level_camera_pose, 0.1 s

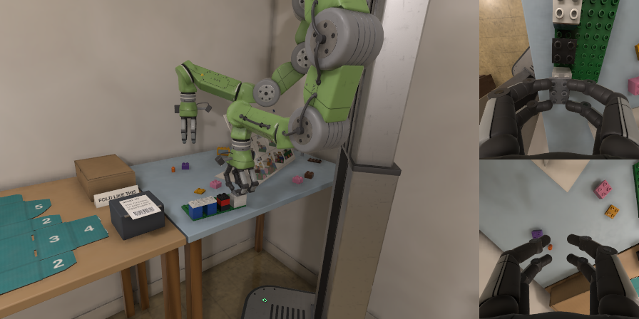R -192 310 1101, 0 100 0, 11 0 -99, 25, tips 18 -21 147, 18 21 147, -18 20 147, -18 -20 146. L 14 413 843, 1 100 -1, -56 1 83, 19, tips 19 17 131, 18 -18 131, -18 -17 131, -18 18 130. Base. Camera 467, 1 34 94, 100 -3 0
R452577525500600500511500401025t500500500i500500500m500500500r500500500 L504603461501600499444501583019t500500500i500500500m500500500r500500500 B500500500

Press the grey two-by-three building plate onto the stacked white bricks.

R452578525500600500511500401026 L503603461501600499444501583004t500494497i500509495m500509495r500491496
